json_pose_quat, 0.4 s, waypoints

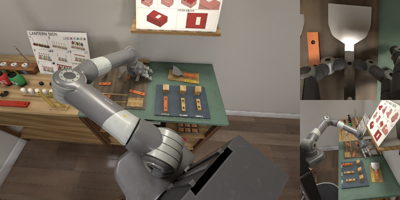R 619 -293 20, 20 -30 -93, -71 -70 7, 14, tips 0 -21 158, 30 98 175, 0 17 160, -30 99 175. Base. Head -40 56. Camera -5 111 771, 43 -36 -83, -64 -77 0
{"arm": {"position": [0.619, -0.293, 0.020], "rotation": [0.103, 0.910, -0.371, 0.153], "gripper": 0.014, "thumb": [0.000, -0.021, 0.158], "index": [0.030, 0.098, 0.175], "middle": [0.000, 0.017, 0.160], "ring": [-0.030, 0.099, 0.175]}, "base": [0.000, 0.000, 0.000], "head": [-0.690, 0.974]}

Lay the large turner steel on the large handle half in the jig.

{"arm": {"position": [0.619, -0.293, 0.031], "rotation": [0.102, 0.910, -0.371, 0.153], "gripper": 0.000, "thumb": [0.000, -0.005, 0.149], "index": [0.030, 0.096, 0.176], "middle": [0.000, -0.007, 0.145], "ring": [-0.030, 0.094, 0.177]}}
